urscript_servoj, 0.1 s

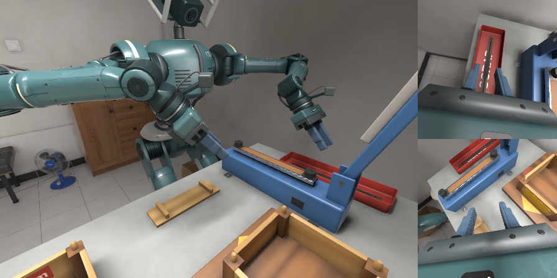R joints 81 74 -78 122 -79 53 -17, 433 -184 955, 31 60 -74, 88 -47 -1, 49. L joints 89 44 -99 113 -136 70 78, 548 157 893, 67 0 -74, -3 -100 -2, 32. Torso joints 326. Base. Camera 714 -455 1149, -69 60 -40, 66 75 -2
servoj([1.4093, 1.2841, -1.3663, 2.1377, -1.3717, 0.9201, -0.2967]) # right
rq_move(141) # right
servoj([1.5560, 0.7636, -1.7305, 1.9729, -2.3760, 1.2182, 1.3692]) # left
rq_move(181) # left
set_torso([0.326])
set_base([0.000, 0.000, 0.0000])

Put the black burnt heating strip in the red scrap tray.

servoj([1.5884, 0.8028, -1.7052, 2.0781, -2.3433, 1.2894, 1.3886]) # left
